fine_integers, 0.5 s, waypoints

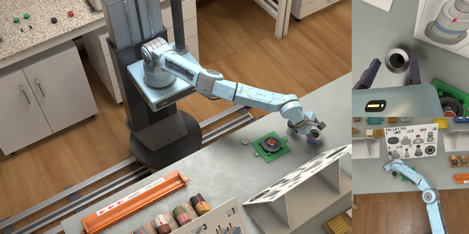R 788 339 60, 50 35 -80, 57 -82 0, 69. Camera 1551 -581 1649, -57 25 -78, 48 87 -8
78757,33853,5984,-26809,-8399,-9007,6867

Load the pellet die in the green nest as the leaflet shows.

78607,34105,3839,-26796,-8397,-9025,6022
